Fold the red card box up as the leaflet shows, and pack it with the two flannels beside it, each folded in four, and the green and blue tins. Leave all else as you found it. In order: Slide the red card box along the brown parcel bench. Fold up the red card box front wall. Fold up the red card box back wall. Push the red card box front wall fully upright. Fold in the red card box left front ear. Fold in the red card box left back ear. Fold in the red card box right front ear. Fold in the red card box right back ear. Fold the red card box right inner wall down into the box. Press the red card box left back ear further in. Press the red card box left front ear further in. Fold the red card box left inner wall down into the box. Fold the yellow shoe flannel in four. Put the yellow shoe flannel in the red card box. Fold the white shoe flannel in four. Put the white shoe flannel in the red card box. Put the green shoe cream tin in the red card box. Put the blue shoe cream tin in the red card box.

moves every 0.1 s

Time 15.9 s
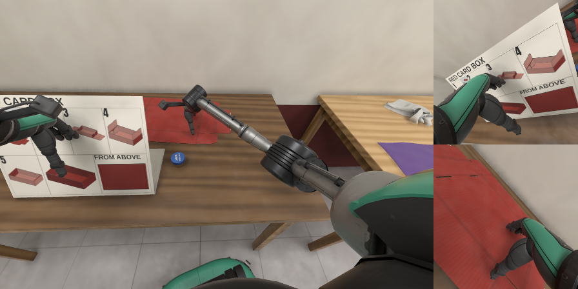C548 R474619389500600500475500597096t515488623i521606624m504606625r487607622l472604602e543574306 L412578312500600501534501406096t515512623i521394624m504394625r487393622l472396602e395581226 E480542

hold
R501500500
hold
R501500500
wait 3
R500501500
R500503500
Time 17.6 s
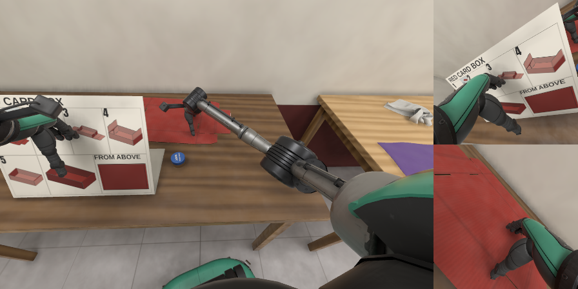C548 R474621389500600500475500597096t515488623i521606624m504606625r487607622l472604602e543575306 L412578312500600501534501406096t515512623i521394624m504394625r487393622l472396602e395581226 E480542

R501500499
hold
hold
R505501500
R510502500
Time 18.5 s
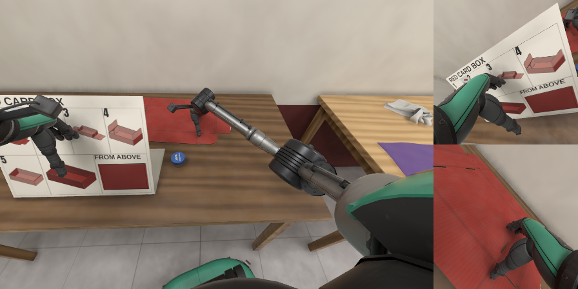C548 R481621389500600501474499597096t515488623i521606624m505608625r487607622l472604602e549576305 L412578312500600501534501406096t515512623i521394624m504394625r487393622l472396602e395581226 E480542

R521504501
R522504501
R520504501m498496501
R519504501m498495501
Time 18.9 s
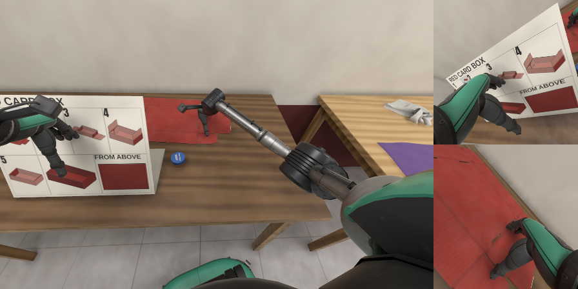C548 R489621390500600501474499596096t516488623i521606624m505608625r487607622l472604602e556578304 L412578312500600501534501406096t515512623i521394624m504394625r487393622l472396602e395581226 E480542

R518504501
R515504500498500499500t499500500
R510504500
Rm498495502
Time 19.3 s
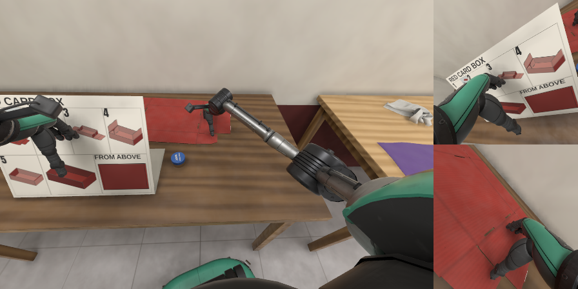C548 R495621390500600501473499596096t515487623i521606624m505607625r487607622l472604602e560578304 L412578312500600501534501406096t515512623i521394624m504394625r487393622l472396602e395581226 E480542

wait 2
Rm499499500
Rt500498499i500504498m499501499
Rt500490496i500512494m499507496r500504498l500502499
Rt501483491i500518489m499515491r500509495l499507495
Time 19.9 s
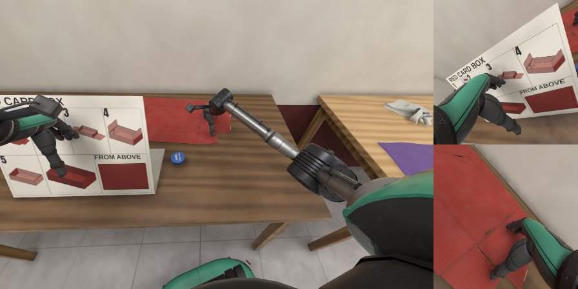C548 R495621390500600501473499596096t515485622i521608623m505609624r487608621l472605602e560578304 L412578312500600501534501406096t515512623i521394624m504394625r487393622l472396602e395581226 E480542

Rt500481487i500520487m499517489r500517488l499513490
Rt502486488i500516487m500515488r500518486l499514488
Rt499493492i500510490m500509492l498514486
Rt498497496r500508494
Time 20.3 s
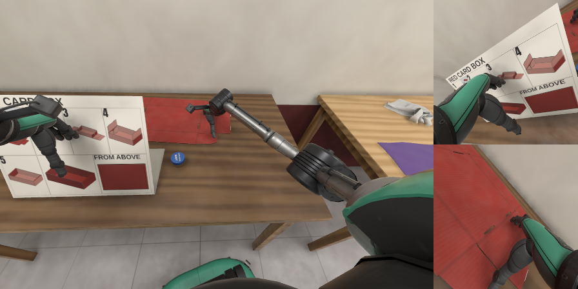C548 R496622390501600500474501596096t516465608i521628610m504628610r487627607l470621589e560578303 L412578312500600501534501406096t515512623i521394624m504394625r487393622l472396602e395580226 E480542

Rt498499498m500502498
R498500500t500499499l500502498
R484502502501501501500
R467503504501502501500t501500500
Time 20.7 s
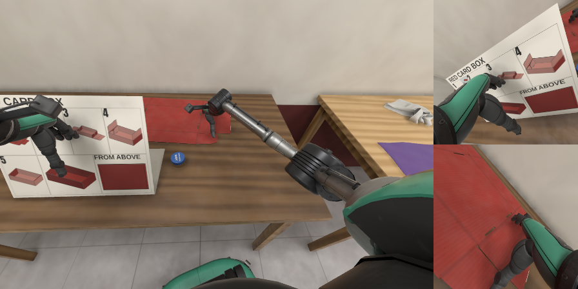C548 R494622390501600500474501597096t514464606i521630607m504630608r487631605l469625584e557578304 L412577312500600501534501406096t515512623i521394624m504394625r487393622l472396602e395581226 E480542

R458504505501503500500
R458504506501503500500
R473502504
R491500501
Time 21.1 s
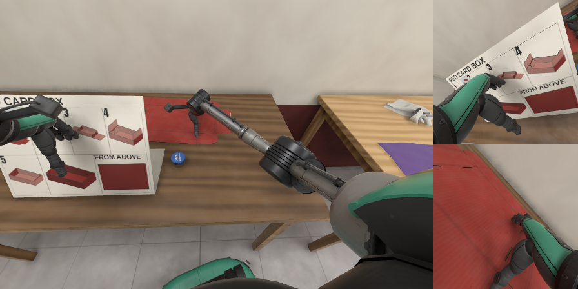C548 R477624392500600500478500597096t515464606i521630607m504630608r487631605l469625583e542574306 L412578312500600501534501406096t515512623i521394624m504394625r487393622l472396602e395580226 E480542

hold
hold
hold
R500502500
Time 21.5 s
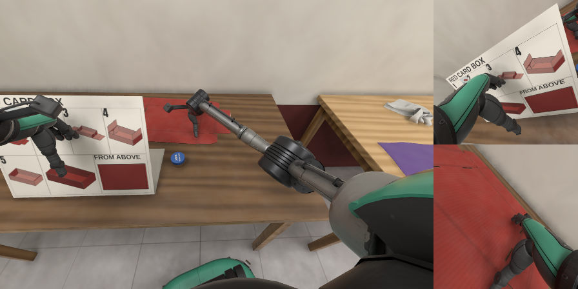C548 R477624392500600501478499597096t515464606i521630607m504630608r487631605l469625583e541574306 L412578312500600501534501406096t515512623i521394624m504394625r487393622l472396602e395581226 E480542

R500504500
R500506499
R500506499
R501506500
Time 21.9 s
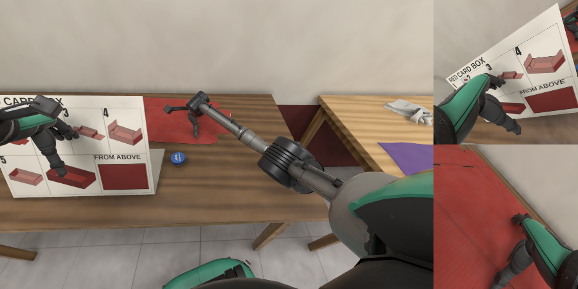C548 R476626392500600501478499597096t515463606i521630607m504631608r487631605l469625583e541575306 L412578312500600501534501406096t515512623i521394624m504394625r487393622l472396602e395581226 E480542

R501506500
hold
R501505500
Rm501500501
Rt500501501
Rm501499502
hold
Rt501501502
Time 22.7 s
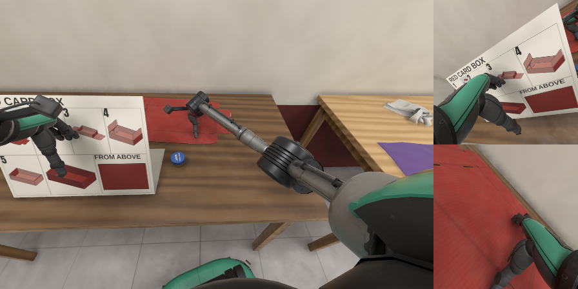C547 R476626393500600501478499597096t515463606i521630607m504631608r487631605l469625583e541575306 L412577312500600501534501406096t515512623i521394624m504394625r487393622l472396602e395581226 E480542

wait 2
Rt500500499i504498503m500507497r497495506
Rm500498504
Ri503498503m500495507
R501504499t500501501i504496504m500496506r499498503
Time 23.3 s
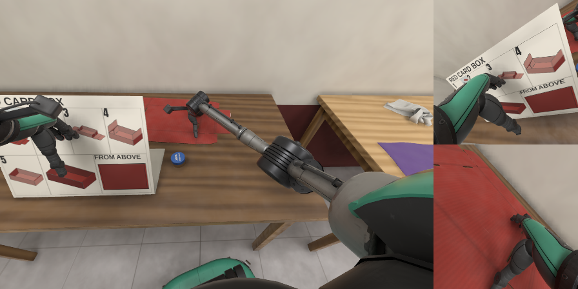C548 R476625393499600501478499597096t515463605i523629609m504634609r485627610l469625583e541575306 L412578312500600501534501406096t515512623i521394624m504394625r487393622l472396602e395581226 E480542

Ri505496504m500495506r499497504
Ri504497503m501497505r500501501
hold
hold
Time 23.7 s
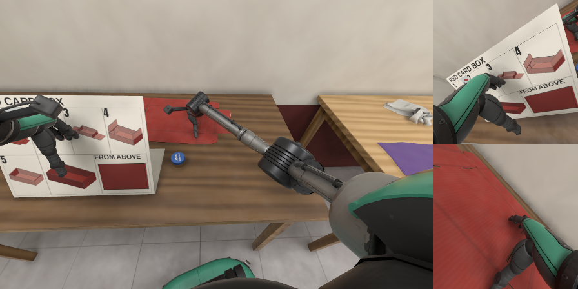C547 R476625393499600503478497597096t515463605i527628612m504634613r484627612l469625583e541575306 L412577312500600501534501406096t515512623i521394624m504394625r487393622l472396602e395581226 E480542

hold
R501505499
R501504499496500499500
R501502500495501499500
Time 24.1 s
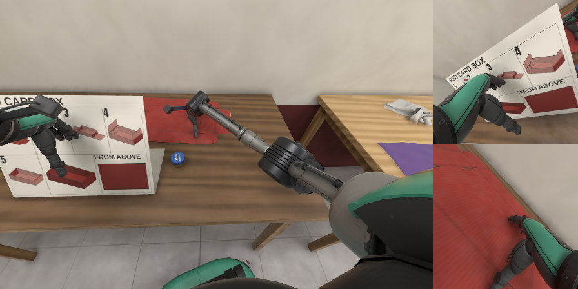C548 R476625393499600502478498598096t515463606i528627612m505634613r484628611l469625583e541575306 L412577312500600501534501406096t515512623i521394624m504394625r487393622l472396602e395581226 E480542

R501501500i496510492m499510493r500507495
Ri493513489m499514489
Ri493511490m498514489r499506496
R500499500i499502498m499507495
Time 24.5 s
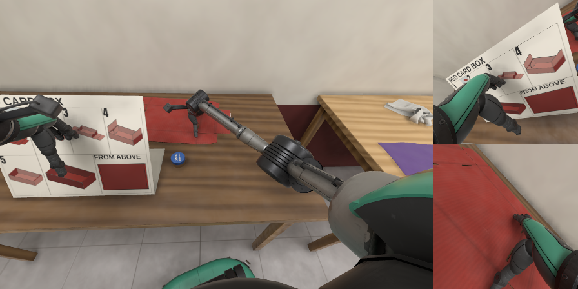C548 R477625392500600499479501598096t515464606i521640602m503649603r484635606l469625583e540574306 L412578312500600501534501406096t515512623i521394624m504394625r487393622l472396602e395580226 E480542

R500498499499500500500i503497503m500498505
Rm501495507
R500500500i502497502m501494507
Ri501498501m501496504
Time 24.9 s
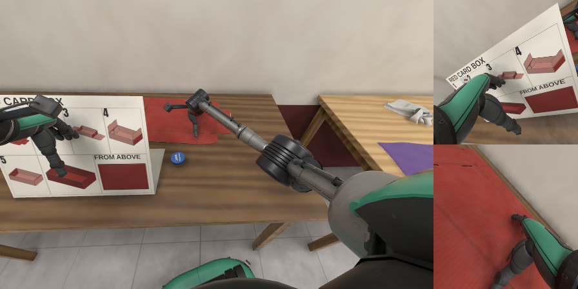C548 R477625392500600498479502598096t515464606i525636605m504645609r484636606l469625583e540574306 L412577312500600501534501406096t515512623i521394624m504394625r487393622l472396602e395581226 E480542

Rm501496504
R500500500i501502498m500501500r500504497
Ri501505496m500504498r500505496
Rm500506494
Rm500505494
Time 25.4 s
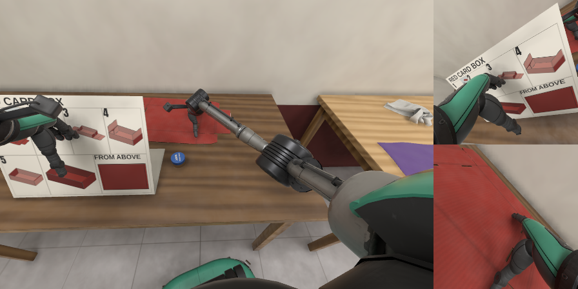C548 R477625392500600498479502598096t515464606i526639602m504648607r483640603l469625583e540574306 L412578312500600501534501406096t515512623i521394624m504394625r487393622l472396602e395581226 E480542

Rm500501499
Ri500500499m500499502
Rm500498503
Ri500500499
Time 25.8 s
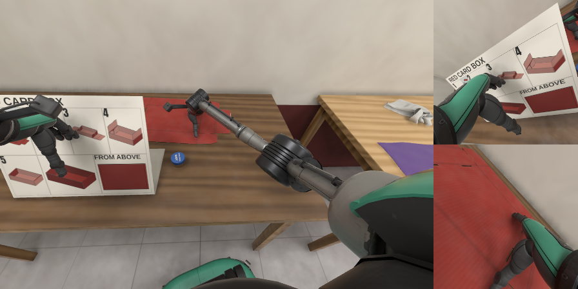C548 R477625392500600498479502598096t515464606i526639602m504649606r483641602l469625583e540573306 L412578312500600501534501406096t515512623i521394624m504394625r487393622l472396602e395581226 E480542

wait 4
R500499499
hold
hold
R500500500
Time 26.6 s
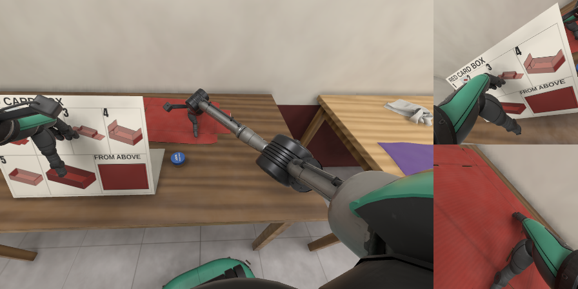C548 R477625392500600498479502598096t515464606i526639601m504649607r483641602l469625583e540574306 L412578312500600501534501406096t515512623i521394624m504394625r487393622l472396602e395581226 E480542

R499502500501500500500
R499504500502500500500
R500506499502500500500
R501506499502500501500
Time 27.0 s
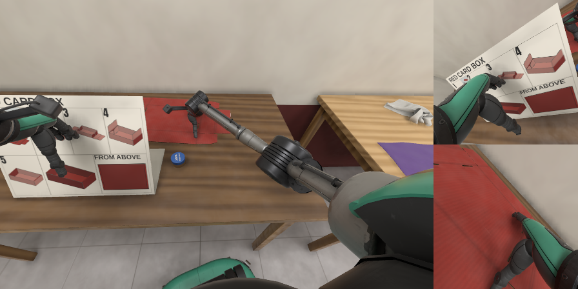C548 R476626392500600500479500598096t515463605i526639601m504649607r483641602l469625583e540574306 L412578312500600501534501406096t515512623i521394624m504394625r487393622l472396602e395581226 E480542

R501506499m501498501
R501506499501500500500i500500501
R501505499m501499501
hold
